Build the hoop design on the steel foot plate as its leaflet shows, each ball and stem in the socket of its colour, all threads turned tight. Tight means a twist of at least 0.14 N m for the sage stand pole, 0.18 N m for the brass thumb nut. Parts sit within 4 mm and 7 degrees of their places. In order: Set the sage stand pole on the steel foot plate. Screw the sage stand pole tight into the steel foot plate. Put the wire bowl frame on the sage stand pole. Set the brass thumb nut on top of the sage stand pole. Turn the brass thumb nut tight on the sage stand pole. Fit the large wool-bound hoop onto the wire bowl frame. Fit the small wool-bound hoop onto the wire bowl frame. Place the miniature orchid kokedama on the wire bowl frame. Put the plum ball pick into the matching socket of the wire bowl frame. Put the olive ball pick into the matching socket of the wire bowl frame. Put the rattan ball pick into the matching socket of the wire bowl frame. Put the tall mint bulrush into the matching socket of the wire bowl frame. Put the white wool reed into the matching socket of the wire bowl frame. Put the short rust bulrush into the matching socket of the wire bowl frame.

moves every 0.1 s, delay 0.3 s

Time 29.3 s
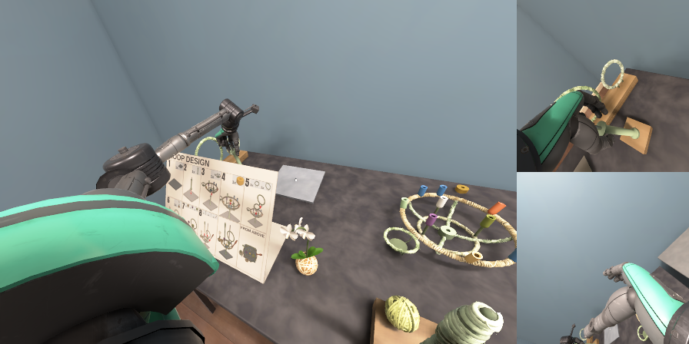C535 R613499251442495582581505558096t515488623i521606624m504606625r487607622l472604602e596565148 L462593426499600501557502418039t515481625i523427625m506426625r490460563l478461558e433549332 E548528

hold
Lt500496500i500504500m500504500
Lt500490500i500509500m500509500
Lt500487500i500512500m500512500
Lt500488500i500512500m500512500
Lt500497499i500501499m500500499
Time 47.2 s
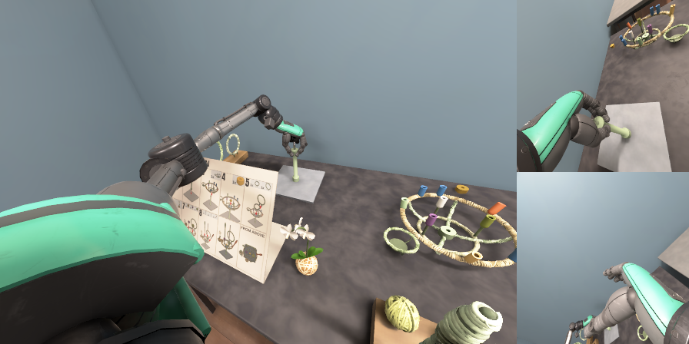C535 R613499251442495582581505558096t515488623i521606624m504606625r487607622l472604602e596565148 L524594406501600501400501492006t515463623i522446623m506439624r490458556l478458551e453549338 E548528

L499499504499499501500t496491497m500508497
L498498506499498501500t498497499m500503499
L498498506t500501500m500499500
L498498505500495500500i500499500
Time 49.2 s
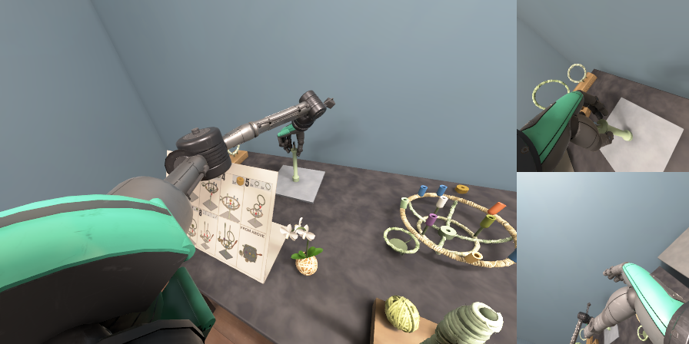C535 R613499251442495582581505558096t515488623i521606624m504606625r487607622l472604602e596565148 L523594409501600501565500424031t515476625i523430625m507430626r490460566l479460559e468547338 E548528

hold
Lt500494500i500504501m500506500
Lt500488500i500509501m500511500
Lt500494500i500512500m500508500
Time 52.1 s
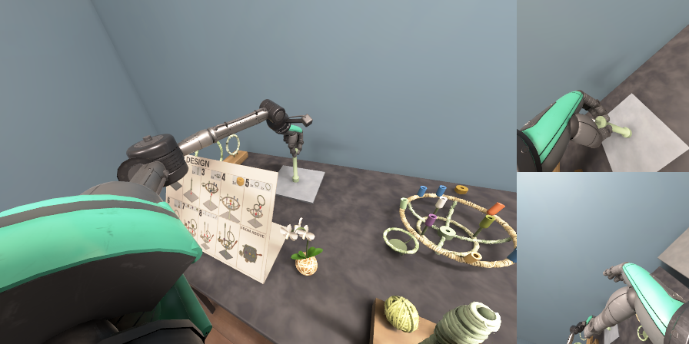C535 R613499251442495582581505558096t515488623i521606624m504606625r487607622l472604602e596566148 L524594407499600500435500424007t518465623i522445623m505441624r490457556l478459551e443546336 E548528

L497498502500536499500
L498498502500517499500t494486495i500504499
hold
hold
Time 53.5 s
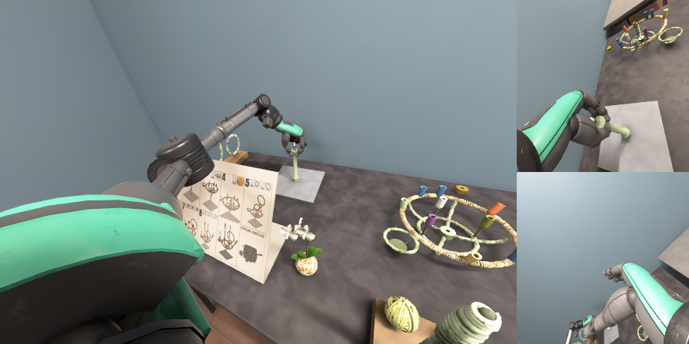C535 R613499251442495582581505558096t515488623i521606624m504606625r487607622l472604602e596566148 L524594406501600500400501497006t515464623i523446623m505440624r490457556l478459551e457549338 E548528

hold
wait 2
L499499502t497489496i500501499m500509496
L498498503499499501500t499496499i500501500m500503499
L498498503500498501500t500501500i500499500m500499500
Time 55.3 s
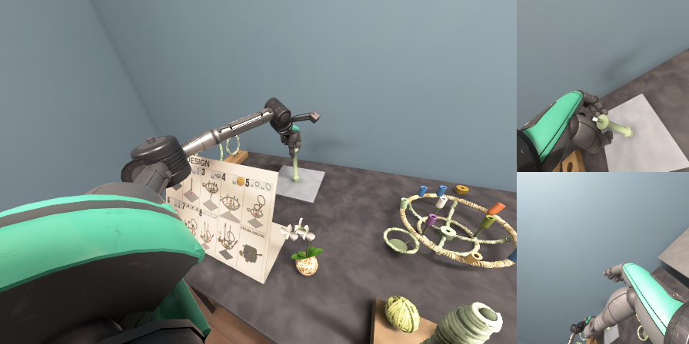C535 R613499251442495582581505558096t515488623i521606624m504606625r487607622l472604602e596566148 L524594408501600499473499404030t515475624i524430625m506431625r490459563l478460556e445547336 E548528

L500500500499458502500
L501500498499481501500l501500501
hold
hold
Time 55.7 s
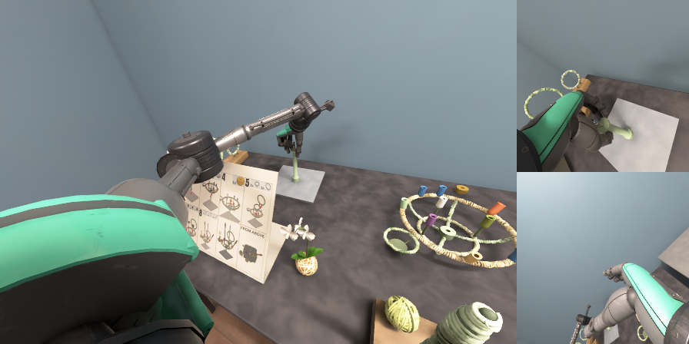C535 R613499251442495582581505558096t515488623i521606624m504606625r487607622l472604602e596565148 L523594409501600501553500415030t515476625i524431625m507431626r490460566l478460559e463548338 E548528

L499500500500501501500t500498500m500502500
L500500500t500492500i500506500m500507500
L500500500500502500500t500491500i500511500m500511500
Lt500494500i500511500m500506500
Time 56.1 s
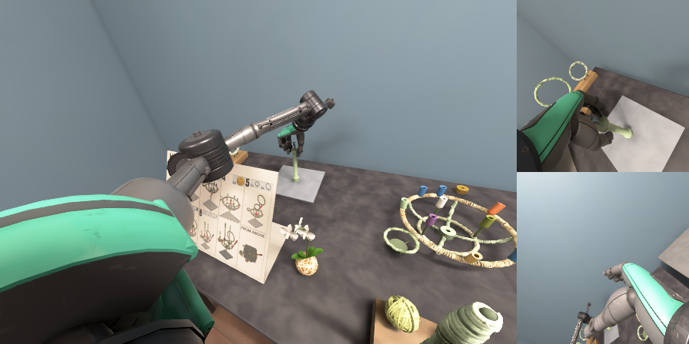C535 R613499251442495582581505558096t515488623i521606624m504606625r487607622l472604602e596565148 L523594408501600500560500420030t515476625i524431625m507431626r490460566l479460559e469548338 E548528

L499500500500501500500t501501499i500505500m500505499
L499500500500501500500t501495498i499500499m500501499
L499500500500502500500t501488497i499501499m500504498r500500498l500500499
L500499500500506500500t501481495i499505498m499506497r500500497l500500497
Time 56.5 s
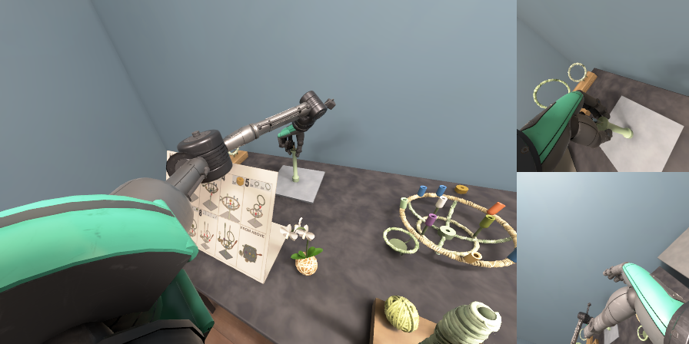C535 R613499251442495582581505558096t515488623i521606624m504606625r487607622l472604602e596565148 L523594408500600500558500419016t514471625i524441625m507440626r490460566l479460559e468548338 E548528

L500499501500522500500t502478493i499507498m499508497e477496501
L499499502500541500500r500500497
L499499502499554499500m500507497r500500497l501499498
L499499502499558499500l501499498
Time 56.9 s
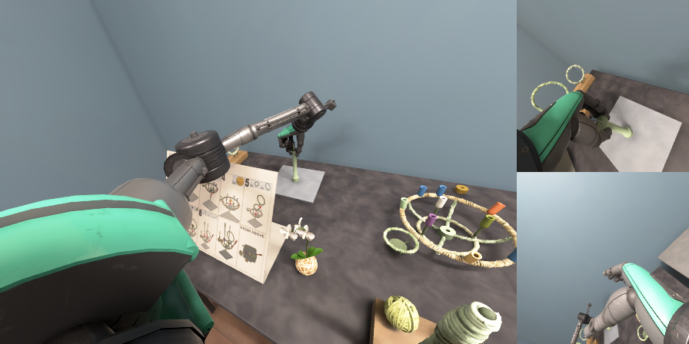C535 R613499251442495582581505558096t515488623i521606624m504606625r487607622l472604602e596565148 L524594408500600500551500414009t515467624i523443624m506443624r490460564l479460557e467549338 E548528

L500499502500556499500t500481494i499505498r500500497l501499498
L500498501500552499500r500500497l500500498e477496495
L500498501500549498500
L501499501500547498500t498482494r500499497l500500498
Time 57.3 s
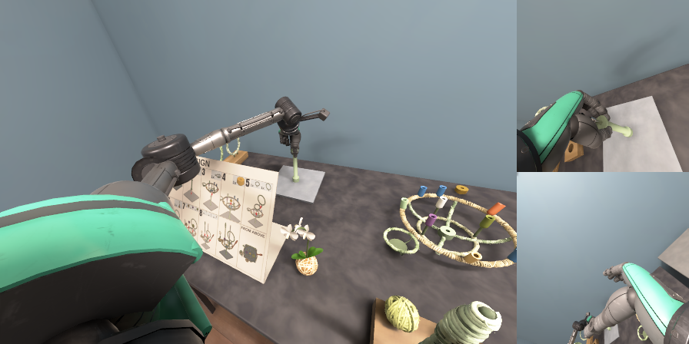C535 R613499251442495582581505558096t515488623i521606624m504606625r487607622l472604602e596566148 L524594408499600499477499403008t517467624i523443624m506443624r490460561l479460555e450548337 E548528

L501499501500547499500
L501499501500547499500
L501499500500547499500r499499499l500499499
L501498500499538499500
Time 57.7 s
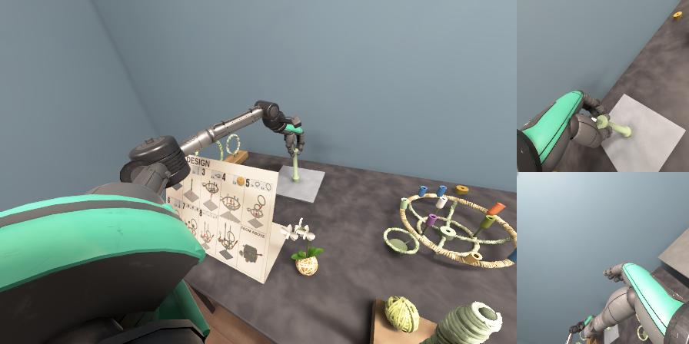C535 R613499251442495582581505558096t515488623i521606624m504606625r487607622l472604602e596566148 L524595408499600500419499441008t517466624i523443624m506443624r491460558l479459553e444547336 E548528

L502498500499520499500
Lt498483494r500498499
hold
hold
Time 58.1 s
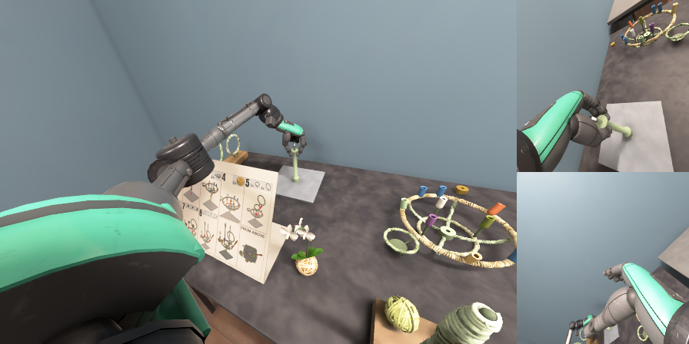C535 R613499251442495582581505558096t515488623i521606624m504606625r487607622l472604602e596566148 L524594407500600500400500495008t517466624i523443624m506443624r490459557l478458551e457549338 E548528

Lt499491497i499503499m500504498r499500500
L502498499500499500500t501500500i500500501m500501500r500501500
L502498499500498500500t500501500i500499500m500499500
L501499500500495500500t500501500i500498500m500498500
L501499500500479501500t500501500i500497500m500497500e476497498
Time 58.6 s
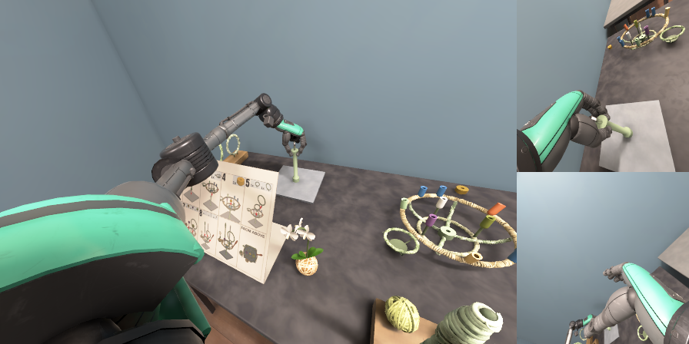C535 R613499251442495582581505558096t515488623i521606624m504606625r487607622l472604602e596566148 L524594408500600500400500496008t516466624i523443624m506443624r490457556l478458551e459549338 E548528

L500499500500462501500t500501499i500496500m500496500
L500499499500454500500t500506499i500492500m500491500r500500503l500501501
L501499499500454499500t499507500i500493501m500492501r500501503l501502505
L501499499500454499500t499505500i500494501m500493501r500502507l500501504
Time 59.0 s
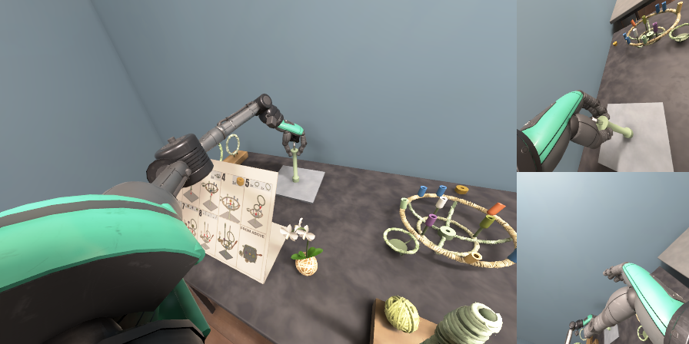C535 R613499251442495582581505558096t515488623i521606624m504606625r487607622l472604602e596566148 L524594408499600500402499482014t516470625i523441625m506441624r490458556l478458551e454549338 E548528

L501500500500452500500l500501503
L500500501500450500500i500498500r500500504l500500502
L500499500500447500500r500499503
L500499500500444500500r500500502l500500502
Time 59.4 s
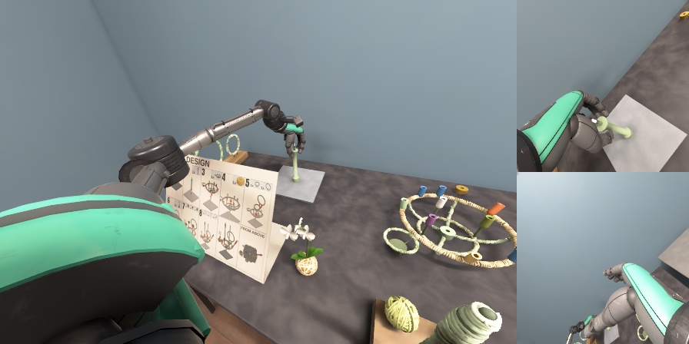C535 R613499251442495582581505558096t515488623i521606624m504606625r487607622l472604602e596566148 L524594407500600500434500425029t516476624i523433625m506432625r490459560l479460555e444547336 E548528

L501500500499443501500r500500502
L500500500499446501500l500500502
L500500499500465502500
hold
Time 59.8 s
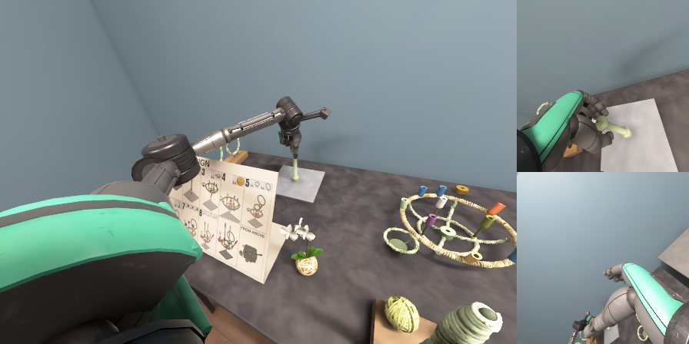C535 R613499251442495582581505558096t515488623i521606624m504606625r487607622l472604602e596566148 L524594408501600500504500400030t515476624i523431625m506431625r490459565l478460557e452548338 E548528

L498500499499497501500
Ll501501501
Lt500498500i500503500m500503500
L501500500500501500500t500493500i500508500m500508500
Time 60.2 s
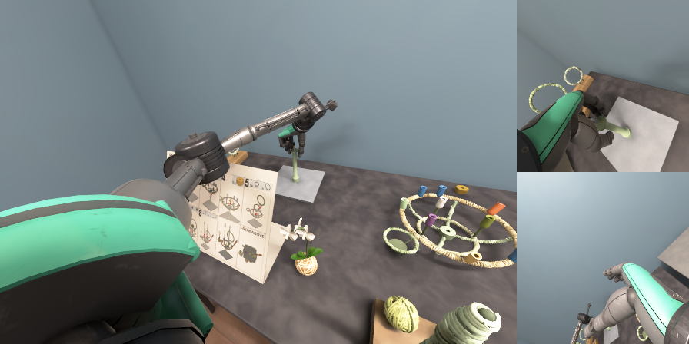C535 R613499251442495582581505558096t515488623i521606624m504606625r487607622l472604602e596565148 L524594408500600501552500415031t515476624i523431625m506431625r490459566l478460559e466549338 E548528

L500500500500502500500t500489500i500511500m500511500
Lt499490500i500505500m500505500
L499500500500501500500t499497500i500505500m500505500
L500500500500502500500i500502499m500502499
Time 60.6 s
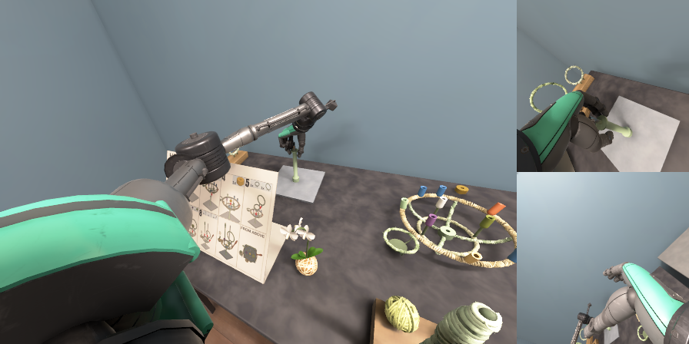C535 R613499251442495582581505558096t515488623i521606624m504606625r487607622l472604602e596566148 L525594408500600500553500415026t516474624i524434625m506434625r490459566l479461560e467549338 E548528

Lt501493497i499506498m500506497r500500498l500499498
L500499500500502500500t502487496i499506498m500506497r500500497l501500497
L500499500500505500500
L500499499500521500500i499505498m500506498r500500497l501500497
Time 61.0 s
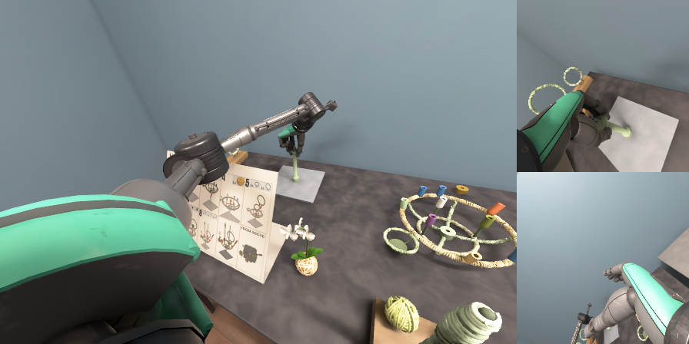C535 R613499251442495582581505558096t515488623i521606624m504606625r487607622l472604602e596566148 L524594408500600500550500414013t515468624i524441625m506440626r490459566l479461560e466549338 E548528

L500499499500540499500t501489497r500500497
L499499499500551499500t500488496i499506498l500500498
L499499499500555499500t500486495m499507497r500500497l500500498e458494494
L499499498500554499500t500485495i499508498m499508497l500500498
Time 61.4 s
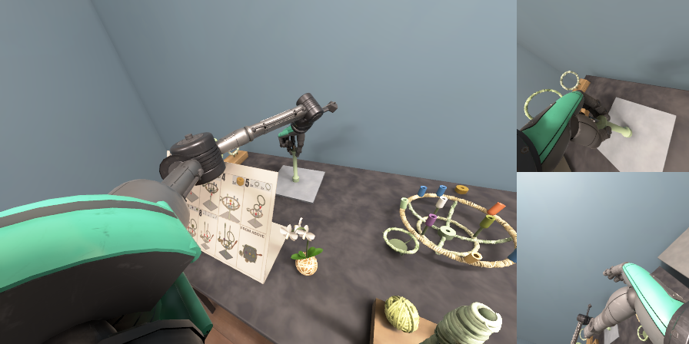C535 R613499251442495582581505558096t515488623i521606624m504606625r487607622l472604602e596566148 L524594408499600500538500407009t516466624i523443625m506441625r490460563l479461557e462549338 E548528

L499499498500552499500t499484494i498508497m499509496r500500497l500499498
L498499499499549499500m500509496l500499498
L498499500499547499500r499499498
L498498500500546499500
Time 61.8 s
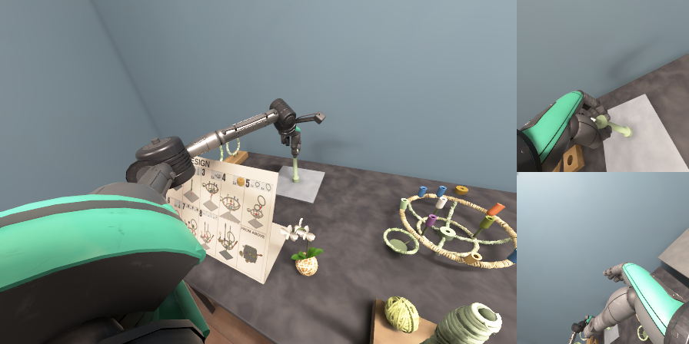C535 R613499251442495582581505558096t515488623i521606624m504606625r487607622l472604602e596566148 L524595407499600500463500407008t517465623i524443625m506441625r491460559l479461554e445548336 E548528

L498498500500548499500t499486495l500499499
L498498500499547499500i499509497r500499499
L499498499499532499500
hold
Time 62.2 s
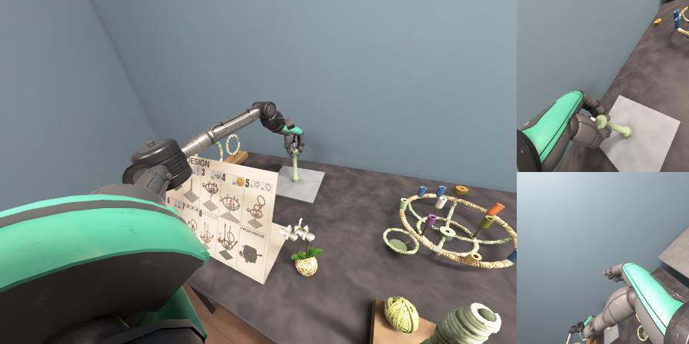C535 R613499251442495582581505558096t515488623i521606624m504606625r487607622l472604602e596566148 L524595407499600500412499452007t517464623i523443625m506441625r490459557l479460552e445549336 E548528

L499498499t498488496i498507497m500508496r500498499
Lt498492497i498505498m500507497
Lt499493498m500506498
Lt500497499i500502499m500503499r500501500
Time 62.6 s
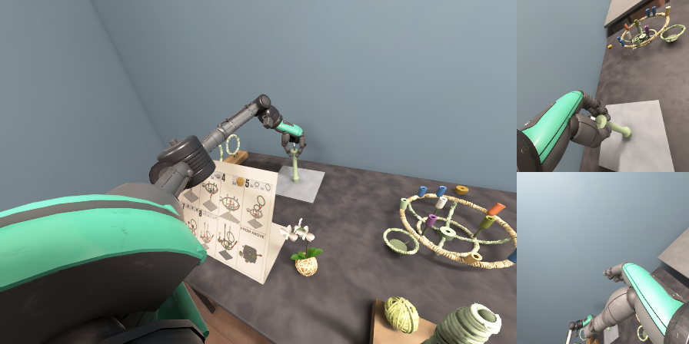C535 R613499251442495582581505558096t515488623i521606624m504606625r487607622l472604602e596566147 L523595407500600500400500496007t516465623i524444625m506441625r490458556l478459551e457550338 E548528

Lt501500500i501500500m500499500
L499499499500499500500t500501500i501499500
L500499499500498500500t500502500i500498500m500498500
L500499500499495500500t500502500i500498500m500498500
L501499501499493500500t500505500i500494500m500495500r500501501l500500501
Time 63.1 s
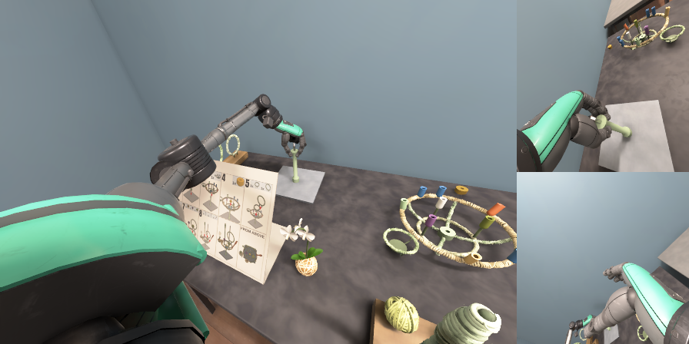C535 R613499251442495582581505558096t515488623i521606624m504606625r487607622l472604602e596566148 L523595407500600500400500496010t516466623i525442625m506440625r490458556l478459551e457550338 E548528

L500500501500495500500t499508500i500491500m500492499r500501502l500500503
L500500500t499507501i499492500m500494500r500501506l500501503
Li499495500r500501505l501502506
hold
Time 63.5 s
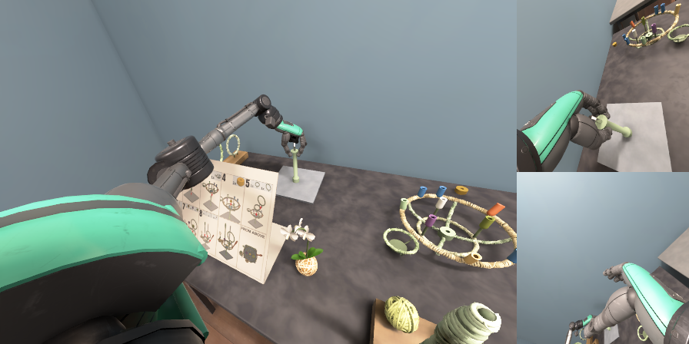C535 R613499251442495582581505558096t515488623i521606624m504606625r487607622l472604602e596566148 L524595407500600499401500488018t516469623i525438625m506436625r490459557l478459552e456551338 E548528

L501499500500499500500i500499500r500500502l500500503
L501499500500495500500r500500502l500500502e495497501
L501500500500492501500e491496500
L500500500500494500500r500500502
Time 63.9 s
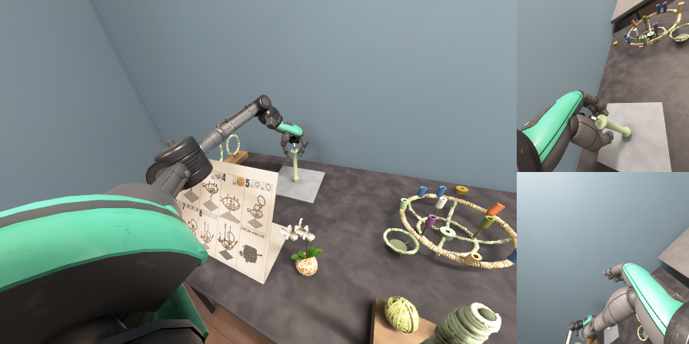C535 R613499251442495582581505558096t515488623i521606624m504606625r487607622l472604602e596566148 L524595407500600500401500488029t515475624i524431625m506431625r490460562l479461557e455551338 E548528

L500500500500497500500r500500502l500500501
hold
hold
L500499500r500500501
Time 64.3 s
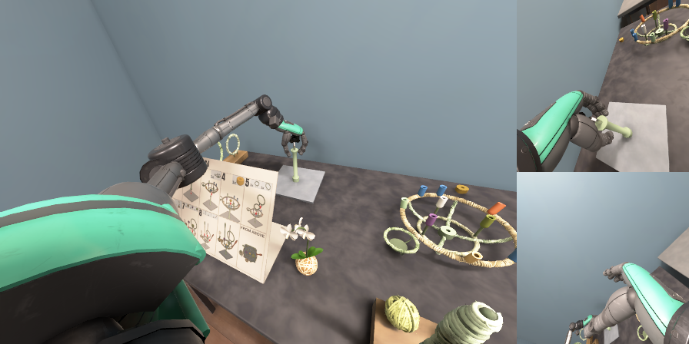C535 R613499251442495582581505558096t515488623i521606624m504606625r487607622l472604602e596565148 L524594407500600500402500480029t515475624i524431625m506431625r490460564l479461559e453549337 E548528

hold
Lt500495500i500504500m501505500
L500500500500501500500t500489500i500509500m501510500
L500500500500502500500t500492500m500508500
Lt500494499i500502500m500502499r500500499
L500499500500502500500t501489497i499503499m499504498r500500497l501500498
Lt501482494i499506498m500506497
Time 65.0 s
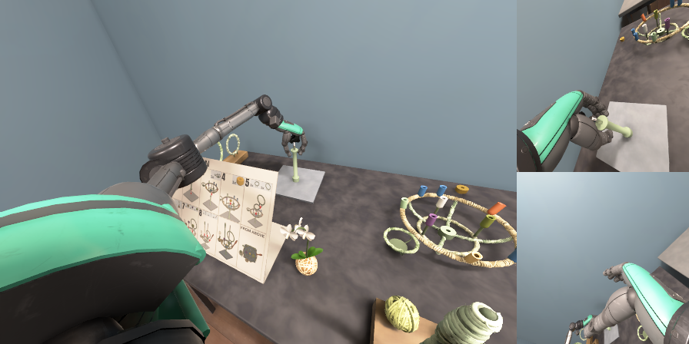C535 R613499251442495582581505558096t515488623i521606624m504606625r487607622l472604602e596565148 L524594407500600499402499479022t515471625i524435625m507435625r490460566l478461560e453549337 E548528

L501499500501502500500t501482493i499507497m500507497r500500497l501500497
Lt501482493i499508497m500507497r500500497
L501499499500505500500l501500498
L501498499500511500500t501483494r500500497l500500498
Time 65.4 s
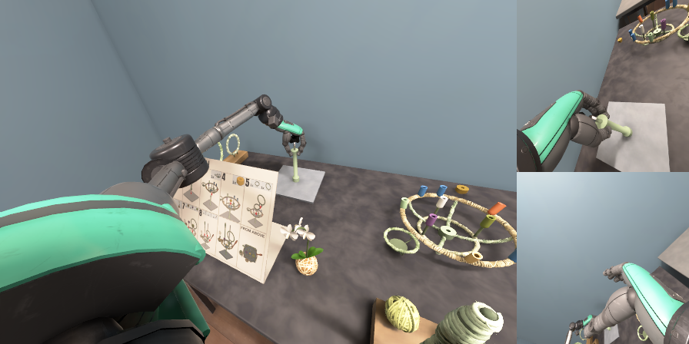C535 R613499251442495582581505558096t515488623i521606624m504606625r487607622l472604602e596565148 L524594408499600499402499482010t516465624i523440625m506441624r490460564l479461558e454549338 E548528

L502498499500512500500r500500497l500500498
L502498499500507500500l500500498
Li499507498r500499497l500499498
hold
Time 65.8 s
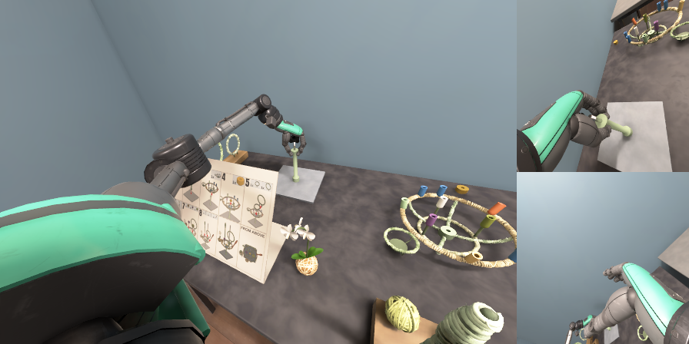C535 R613499251442495582581505558096t515488623i521606624m504606625r487607622l472604602e596565148 L523595408499600500400499490008t516464623i524440624m506441624r491460561l479461556e456549338 E548528

hold
Lt500491497i499504499m500504499
L502498499499499500500t500499500i499500500m500501500r500501501l500501501
Lt500501500i500499500m500499500
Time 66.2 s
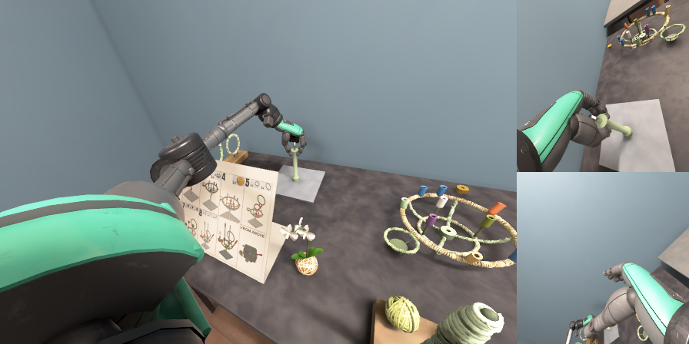C535 R613499251442495582581505558096t515488623i521606624m504606625r487607622l472604602e596565148 L523595408500600500400500496008t516464623i524440624m506442624r491459557l479460553e458549338 E548528

L501499499500495500500t500501500i500498500m500498500
L501499500500479501500t500501500i500497500m500497500
L500499500500462501500t500501499i500497500m500497500
L500499499500455500500t500506499i500493500m500493500r500500502l500500502
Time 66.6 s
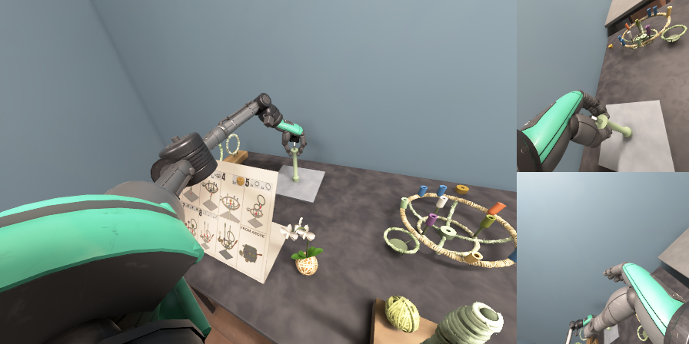C535 R613499251442495582581505558096t515488623i521606624m504606625r487607622l472604602e596565148 L524594408500600500400500494012t516467624i524440624m506441624r491460558l478460553e459549338 E548528

L500499498501454499500t500508500i500495501m500493501r500500503l501501502
L501499499501454500500i500496501m500494501r500501503l501501503
L501499499500453500500t499503501i500498501
L500499500500451500500i500499500r499500502l500500502e511497503
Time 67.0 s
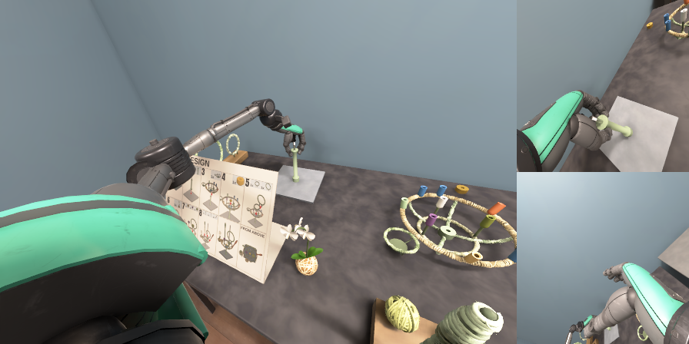C535 R613499251442495582581505558096t515488623i521606624m504606625r487607622l472604602e596565148 L524594408499600499417499444021t516471623i524434624m506436624r491460559l478461554e447549336 E548528

L500500500500449500500r499500502l500500502
L501499501500446500500m500499500
L501500501500445500500r500500502l500500502
L501499500500451501500e545502503
